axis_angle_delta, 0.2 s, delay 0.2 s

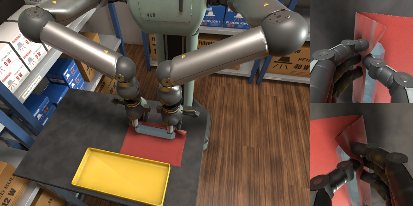R 430 -60 59, -11 0 -99, -99 5 11, 0, tips 0 -9 145, 23 -3 144, 0 8 148, -23 1 145. L 436 78 61, -9 1 -100, 99 -5 -9, 0, tips 0 9 145, 23 1 145, 0 -7 148, -23 -1 145. Base. Camera 877 170 796, -58 -20 -79, -23 97 -8

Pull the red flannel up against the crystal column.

right position: 2.9 -0.2 -0.4; rotation: 0.03 1.00 0.00 4.0; thumb: 0.0 1.0 -0.4; index: 0.0 0.0 0.1; middle: 0.0 -0.8 -0.3; ring: 0.0 -0.2 -0.1
left position: 2.9 -0.1 -0.3; rotation: 0.09 1.00 -0.01 4.2; thumb: 0.0 -0.9 -0.4; index: 0.0 0.0 0.0; middle: 0.0 0.7 -0.3; ring: 0.0 0.1 0.0
base: 0.0 0.0 0.0
